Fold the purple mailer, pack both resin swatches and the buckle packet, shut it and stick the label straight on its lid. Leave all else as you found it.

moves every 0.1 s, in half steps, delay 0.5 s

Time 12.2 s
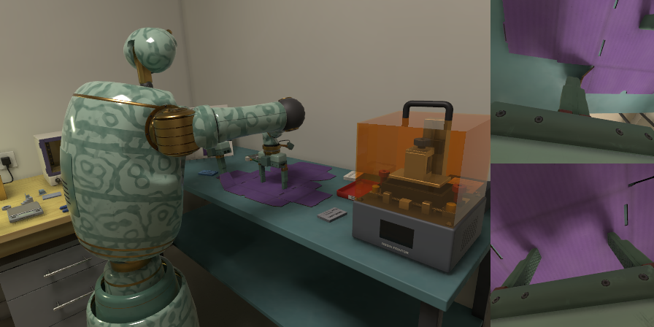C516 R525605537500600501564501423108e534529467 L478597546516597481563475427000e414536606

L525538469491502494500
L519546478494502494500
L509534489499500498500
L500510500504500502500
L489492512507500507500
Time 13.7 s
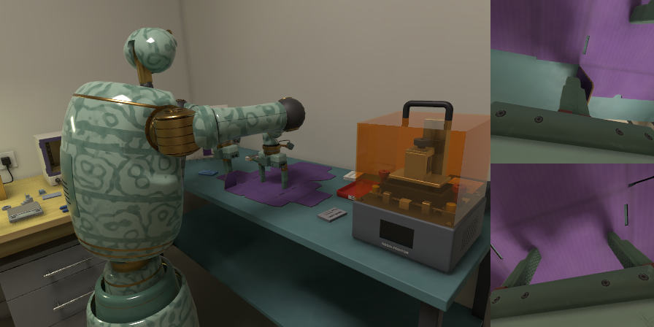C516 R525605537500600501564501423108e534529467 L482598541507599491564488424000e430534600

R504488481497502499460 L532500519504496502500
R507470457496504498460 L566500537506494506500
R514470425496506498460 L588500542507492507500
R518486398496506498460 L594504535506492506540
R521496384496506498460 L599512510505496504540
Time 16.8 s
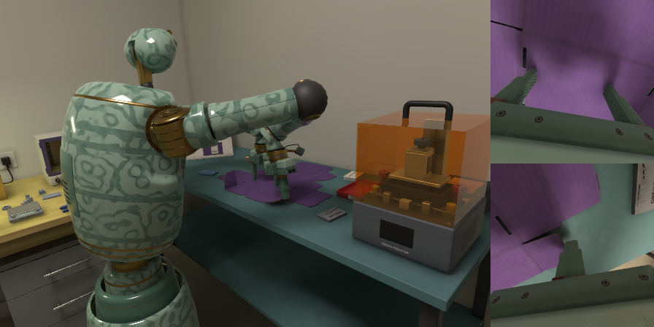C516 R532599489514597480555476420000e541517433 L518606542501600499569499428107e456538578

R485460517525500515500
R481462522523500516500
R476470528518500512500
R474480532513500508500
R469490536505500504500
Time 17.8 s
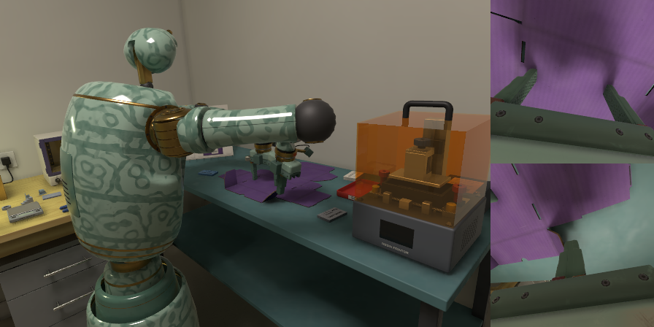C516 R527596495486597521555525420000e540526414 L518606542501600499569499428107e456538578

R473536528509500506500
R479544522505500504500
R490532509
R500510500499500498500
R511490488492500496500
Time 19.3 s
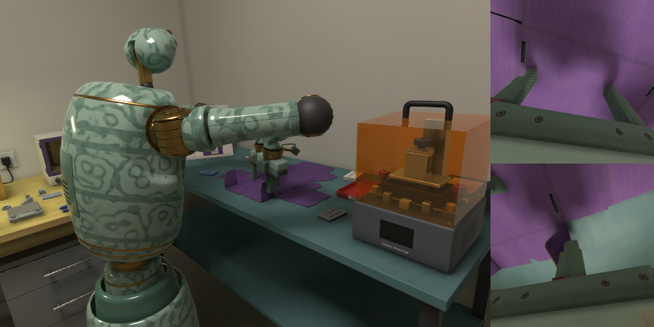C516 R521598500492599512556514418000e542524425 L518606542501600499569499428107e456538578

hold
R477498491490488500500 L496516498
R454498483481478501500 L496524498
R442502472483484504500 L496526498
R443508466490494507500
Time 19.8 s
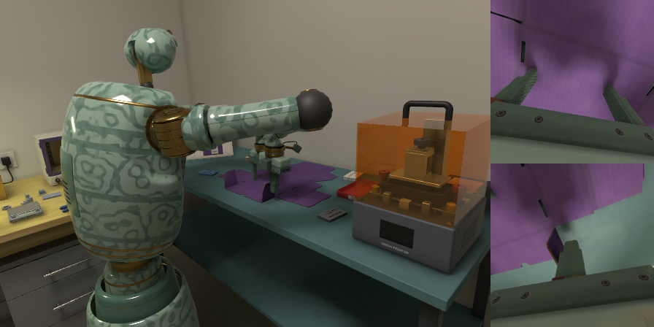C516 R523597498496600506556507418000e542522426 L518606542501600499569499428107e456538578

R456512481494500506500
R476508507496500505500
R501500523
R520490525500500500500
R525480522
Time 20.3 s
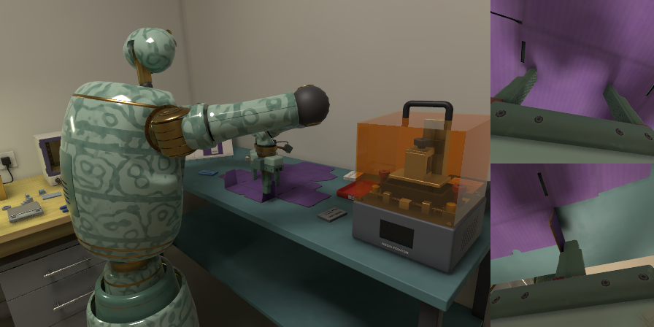C516 R515597495495600497564500423000e542520431 L518607542501600499569499428107e456538578

R522474519502500499500
R526470521504500495500
R531470525
R538476532504500495500
R541482535506500494500
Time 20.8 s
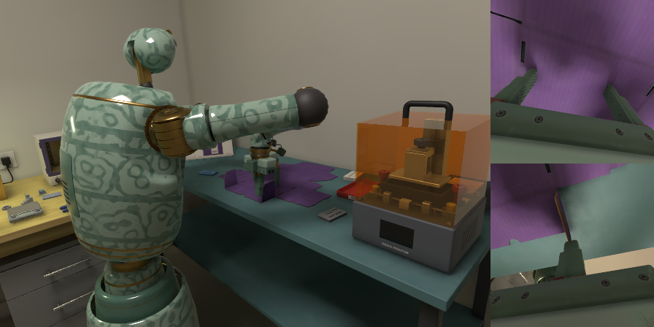C516 R511597496492599493564500423000e542520435 L518607542501600499569499428107e456538578

R542490537506500494500
R545498537506500494500
R545508537506500494500
R542516534
R539524529504500495500
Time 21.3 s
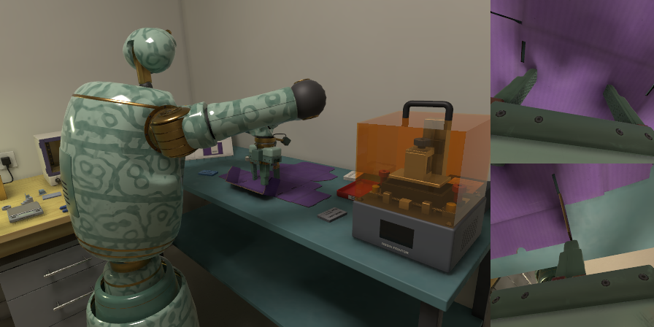C516 R516590500494600494564500423000e541516436 L518607542501600500569499428107e456538578

R534530525504500495500
R520524515
R507514503
R497494492
R486472483 L496524498
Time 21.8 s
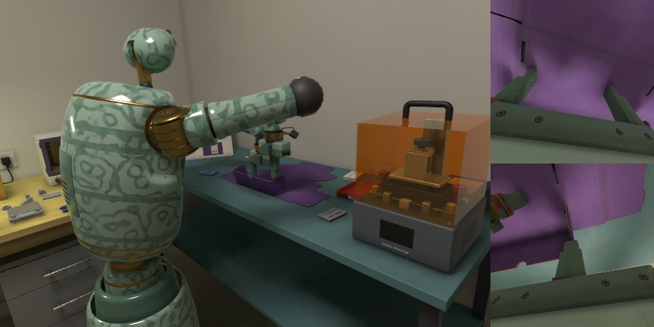C516 R526588510498600498564500424000e540516441 L518607542501600500569499428107e456538578

R480450477 L496518498
R485446478 L496512498
R528466495499506498500 L496510498
R575490514497512499500
R603510524496516498500
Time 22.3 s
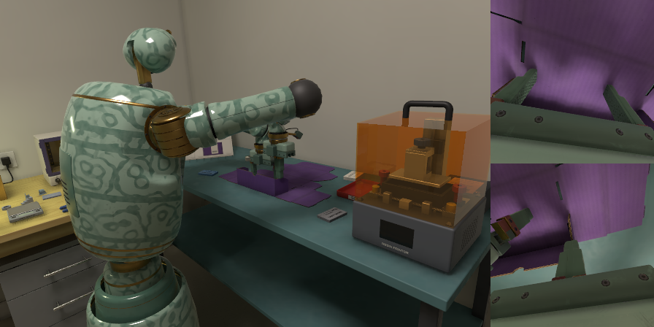C516 R529589512500600499564500424000e540516443 L518607542501600500569499428107e456538578

R608524524496516498500
R602540518496516498500
R594554514495516496500
R587562511497514495500
R577562511498512497500
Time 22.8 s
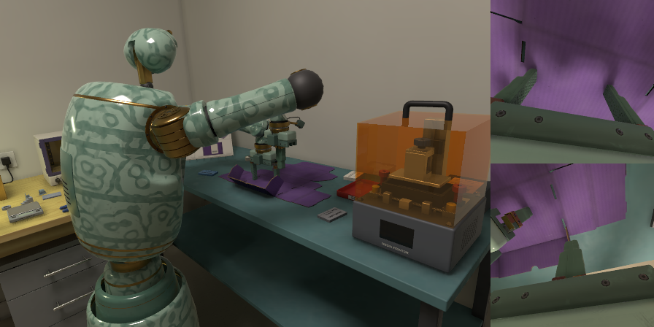C516 R537580511501600499560499420000e540512441 L518606542501600499569499428107e456538578

R563564511498512497500
R546560510498510497500
R526550506499506496500
R511536502
R502526499
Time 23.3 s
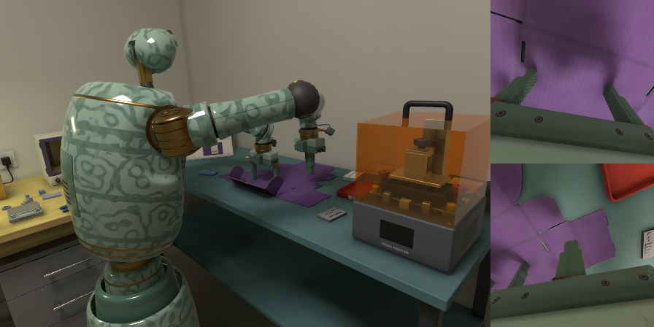C516 R562592515502600495548495412000e539521452 L518606542501600499569499428107e456538578

R500520500
R500514500
hold
hold
R487504513
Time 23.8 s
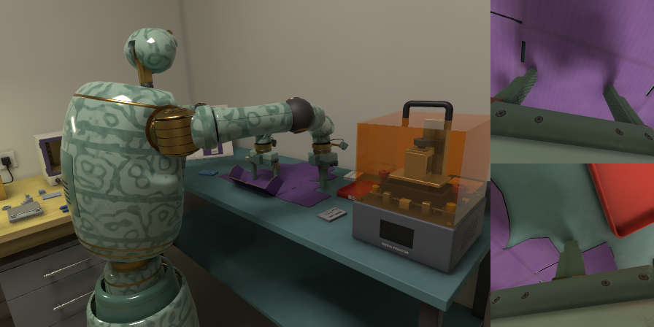C516 R570604517503600494542493410000e538529458 L518606542501600499569499428107e456538578

R478502525498502501500
R480496523497502499500
R492488513493500497500
R497478507487500495500
R496470508482500491500
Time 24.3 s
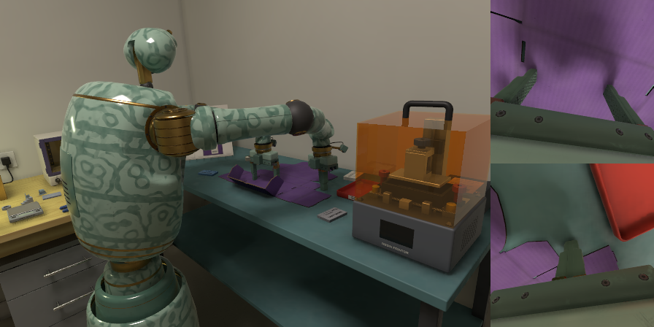C516 R570606517504600494542493410000e538530458 L518606542501600500569499428107e456538578

R492466510479500490500
R494470509483500492500
R506506491508500504500
R518540476532500515500
R507542488538500518500
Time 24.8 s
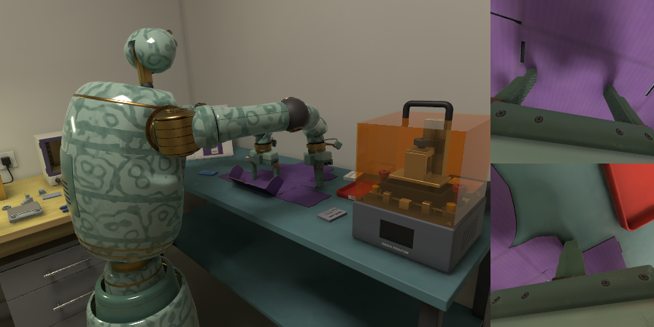C516 R567602521508598484541483411000e535527466 L518606542501600499569499428107e456538578

R487520516532500515500
R481490522528500513500
R488470515527500511500
R485462517525500512500
R478462525525500512500
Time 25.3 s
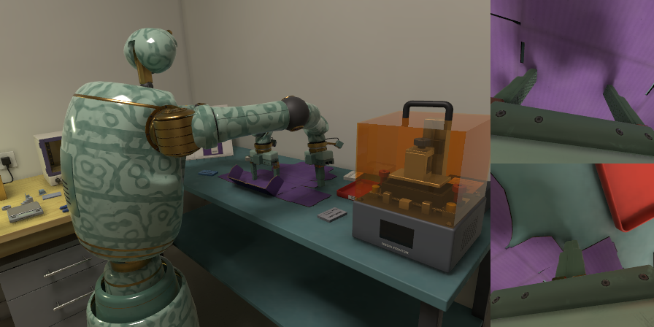C516 R568604519504600491542490410000e536528463 L518606542501600499569499428107e456538578

R474470530519500511500
R471482532512500507500
R468492538
R468496541500500500500
R468500541501500502500
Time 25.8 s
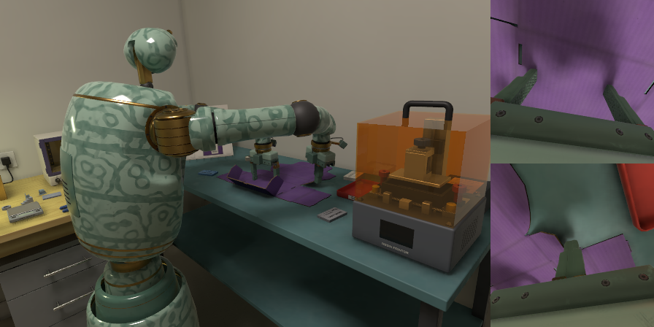C516 R564598524493598518541519411000e541530448 L518606542501600499569499428107e456538578

R468508541507500503500 L498510501
R466516540511500505500
R470526537511500505500
R475538531509500503500
R481544522507500503500
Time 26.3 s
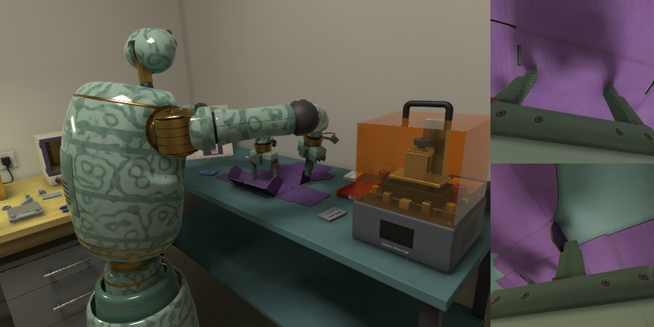C516 R557595533490597523541525412000e540529451 L518606542501600499569499428107e456538578

R491532511
R498510501497500499500
R509490489491498497500
R519474475484500494500
R531468464479500490500
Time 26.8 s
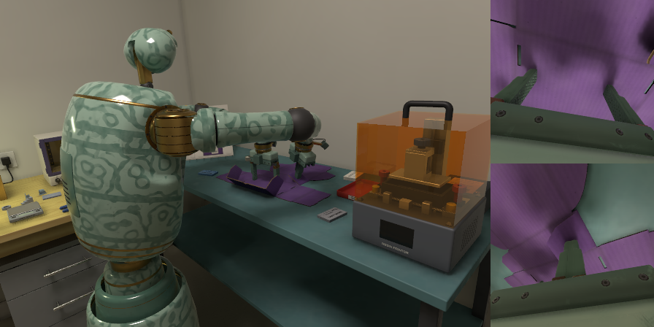C516 R549603542486594530539533414000e538536457 L518606542501600499569499428107e456538578

R535472459476500490500
R532480462476500490500
R526486468479500490500
R515492483486500493500
hold
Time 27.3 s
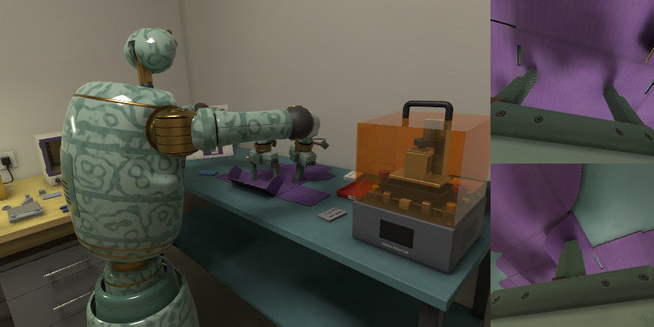C516 R551600539489597523540525412000e538534458 L518606542501600499569499428107e456538578

R502500499
hold
hold
hold
R469500480497482499500 L494488516504500502460
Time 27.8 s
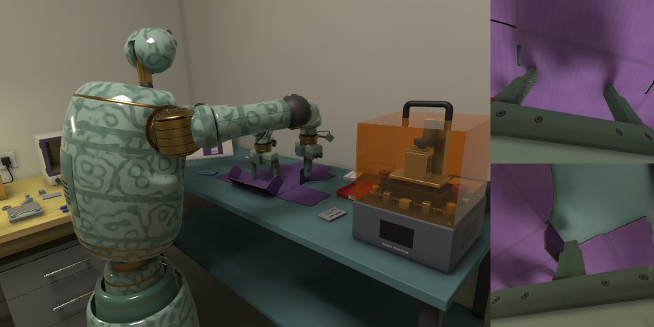C516 R557596532497600506542507409000e537527461 L518607542501600499569499428107e456538578

R436500459495466496500 L489470537505502504460
R417502455492458496500 L479470565504502502460
R407504469492460496540 L471484589502502503460
R407512502493476497540 L466498607503500505460
R413520532497492499540 L467502612503500505466
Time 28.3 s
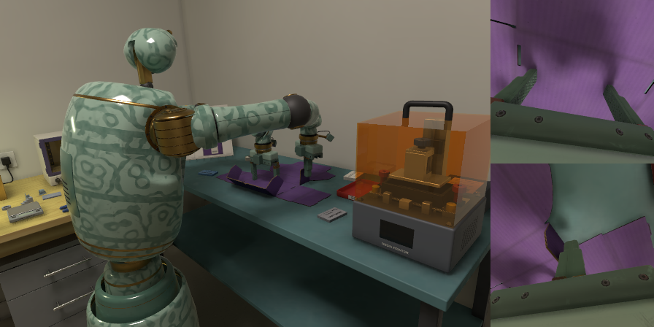C516 R556597530497600505546506411000e537526459 L518606543500600500569500428086e456537579

R424526549498498501540 L467502609
R441530552501498502540 L468502603504502502500
R464532539501500502530 L471502592505502504500
R480530521500500500500 L477502576
R493518507 L488510542
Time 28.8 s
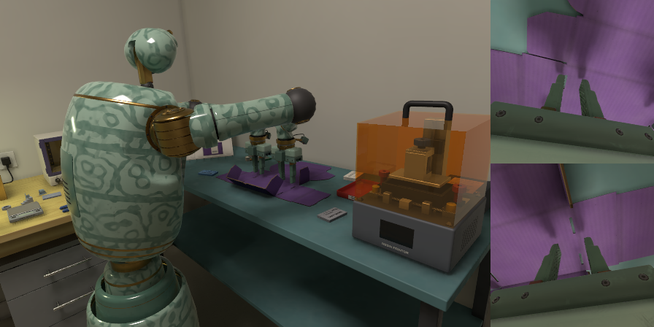C516 R533599527501600500567499426050e538523457 L511602566497600503568504427000e445534590

L497522514
L502526499
L502520499
L500510500
hold
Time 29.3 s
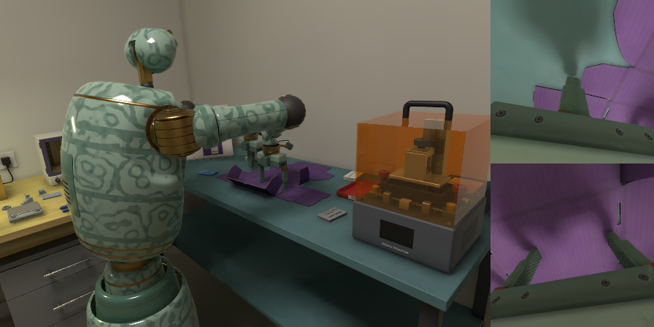C516 R524605535500600500567500426107e534527467 L505603588495600505567507426000e437535596

L500504500
hold
L502504499
L508504490
L517502482501500502500
R499510498 L517496482502500503500
L510488491506500506500
L506478494510500508500
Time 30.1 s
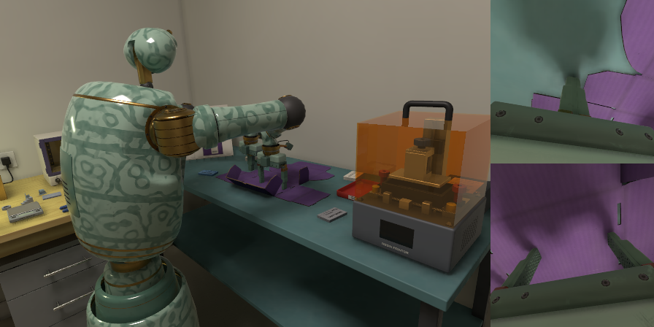C516 R524605535500600501567501426107e534527467 L505607588495600505567507426000e437538596

L506468491515500512500
L509466489516500513500
L509470489512500511500
L493506504494500494500
L481540518474500476500
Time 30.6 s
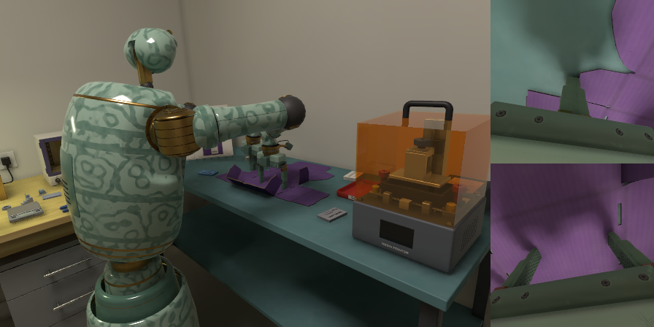C516 R524605536500600501567501426107e534527467 L507607586492599508567511427000e441537593

L491542508469500472500
L514518488474500476500
L520490479479500480500
L513470484479500480500
L515460480477502480500
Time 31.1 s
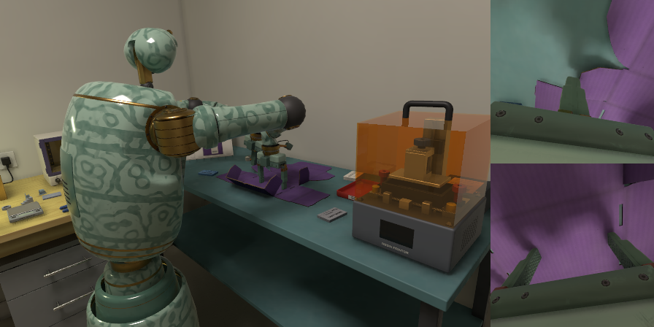C516 R524605535500600501567501426108e534527467 L508601585485598516566522428000e446533590

L521462474478500481500
L526472468483500485500
L530484465489500491500
L533492463496500498500
L535494462
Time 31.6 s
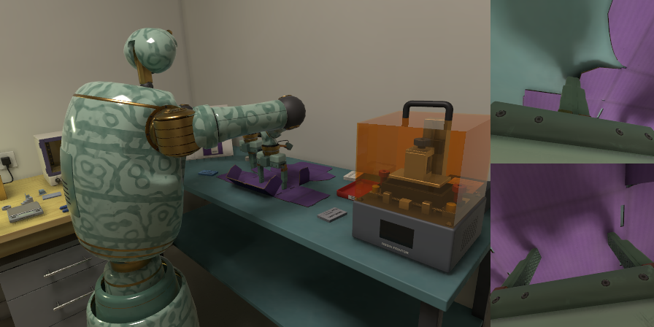C516 R524605536500600501567501426107e534527467 L508604585506600494567491427000e434539598

L536500461499500498500
L536508461497500495500
L535518462493500493500
L531526464490500492500
L527536472493500493500
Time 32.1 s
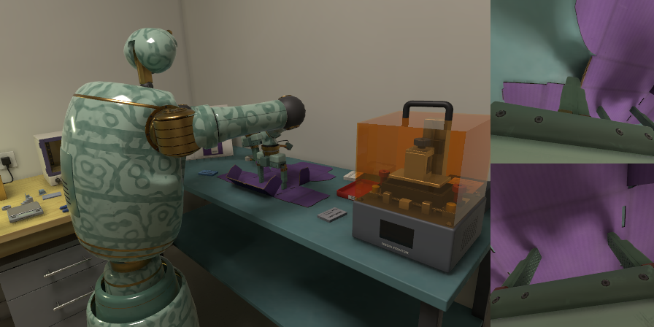C516 R524605536500600501567501426107e534527467 L516597576517597481565475429000e436539597

L521544478497500495500
L511532488
L502510499501500502500
L490492509507500507500
L478476525512500511500
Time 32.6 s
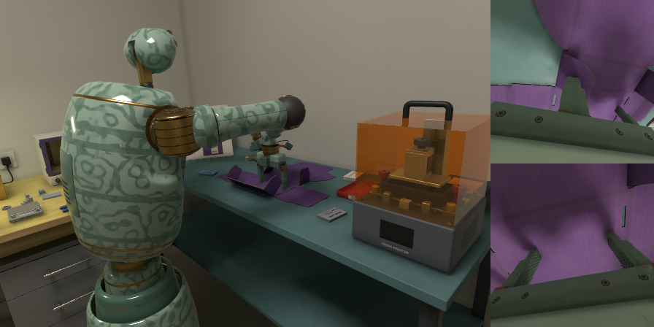C516 R524605536500600501567501426107e534527467 L524600567521595477564469430000e441542592

L469468536517500515500
L464470539518500517500
L467480537518500519500
L472486531517500518500
L485492517
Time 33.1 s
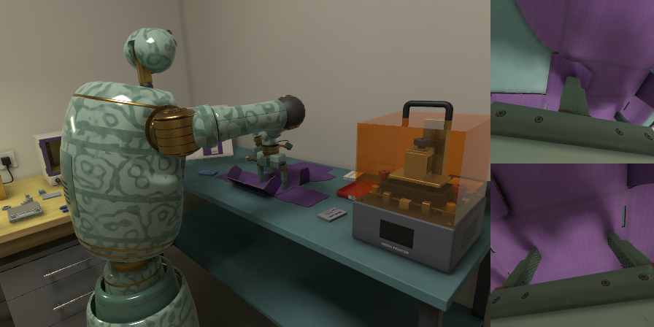C516 R524605536500600501567501426107e534527467 L526604565520595478564470430000e444545590

L494496506505500504500
hold
hold
hold
hold
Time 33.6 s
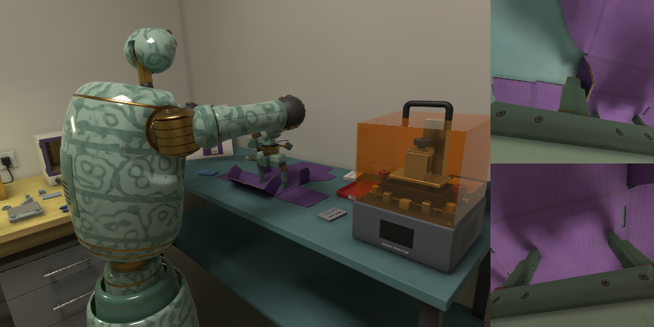C516 R524605536500600501567501426107e534527467 L517598574505600494567492426000e443536592

R501516497 L527498518518506490500
R501524497 L553496536534510482500
L566500545535508476500
L562506542526502475500
L548510521518500480500
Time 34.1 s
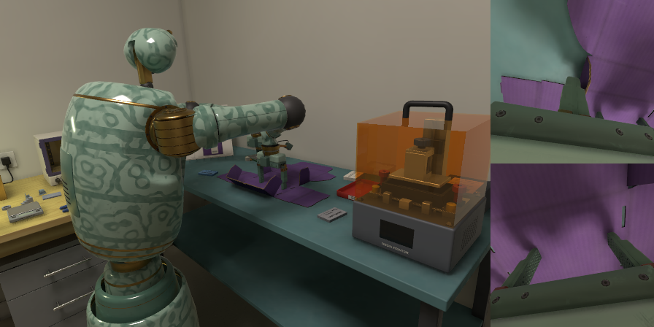C516 R524605536500600501567501426107e534527467 L517598575505600495567494426000e443536592

L530508494511500488500
L505500479506500494500
L484490477
L479480483501500497500
L483474485e486476515
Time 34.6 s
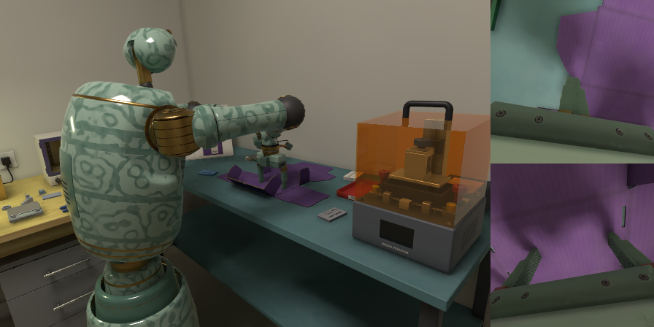C516 R524605536500600501567501426107e534528467 L530598583521596518564500423000e448537587

L483472482502500499500e488472511
L479470480502500499500
L472476476501500497500
L468482471502500496500
L464490469
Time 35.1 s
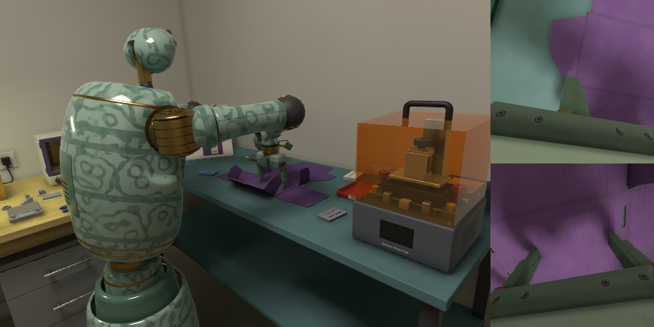C516 R524605536500600501567501426107e534528467 L529596579526594521563500423000e446536589

L462500465502500499500
L462510465
L464522464500500500500
L471530471500500500500
R501522497497500499460 L477534480
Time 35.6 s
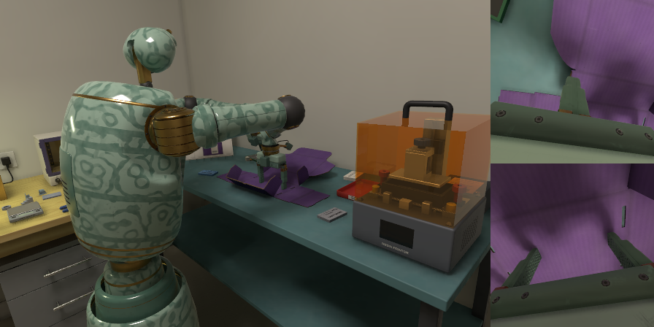C516 R524605536500600501567501426107e534527467 L522589573529593524563500423000e442530593

R501504497497500499460 L489532491
R502482496497500499460
R504456492497500499482
R504440488500506500500
R502438482500536500500
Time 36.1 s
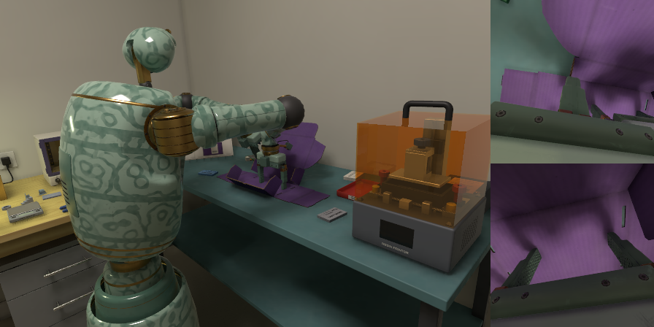C516 R524605536500600501567501426107e534528467 L513588564532591527564500423000e439527595

R502440477500570500540
R502446467498592501540
R504454459498600501531
R504466449498600501500
R504478445500598500500
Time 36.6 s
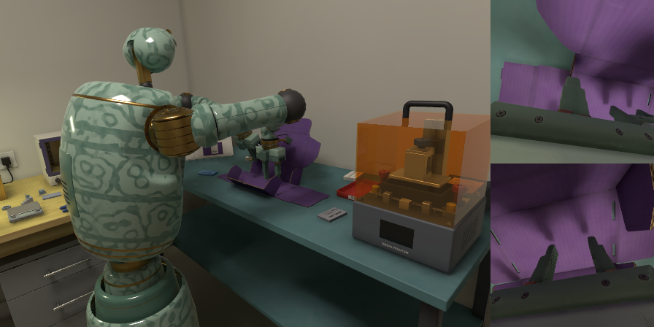C516 R524598534500600501566500425050e535522464 L511589563531591526564500423000e439527595

R504486445500592500500
R503488447498588501500
R505490453498578501500
R505494461497566499500 L503524505
R503498479497540499500
